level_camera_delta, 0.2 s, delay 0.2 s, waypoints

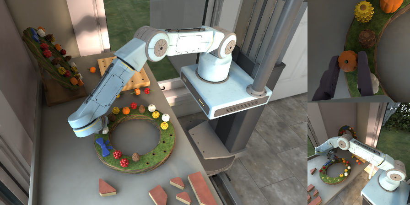R -188 673 591, 12 75 66, 98 0 -18, 29. Base. Camera 724, 0 69 72, 100 0 0

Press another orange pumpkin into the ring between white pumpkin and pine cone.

R500511500500500500471 B500500500
